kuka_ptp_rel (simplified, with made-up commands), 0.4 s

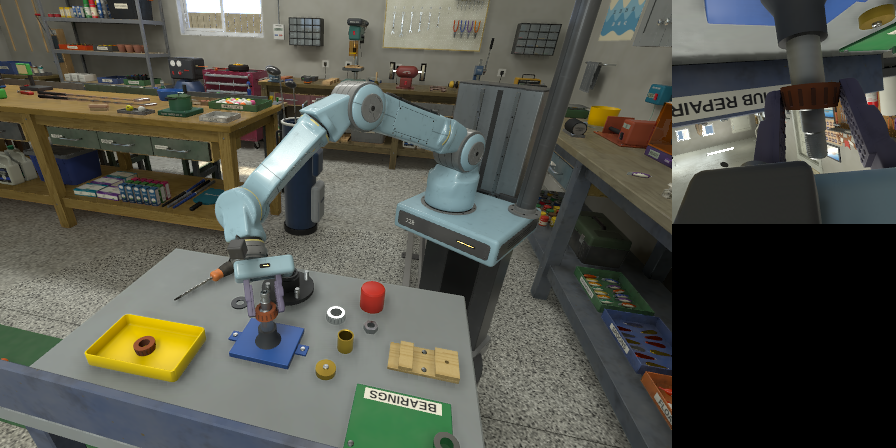R joints 10 64 4 64 43 60 52, 781 38 85, 35 67 -66, -90 45 -2, 39. Torso joints 577. Camera 1024 470 505, -63 -63 -46, -72 70 3

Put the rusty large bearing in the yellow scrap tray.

PTP_REL {A1 -0.37, A2 -2.67, A3 -0.84, A4 0.06, A5 -1.45, A6 2.00, A7 1.93}
GRIP(0.1)
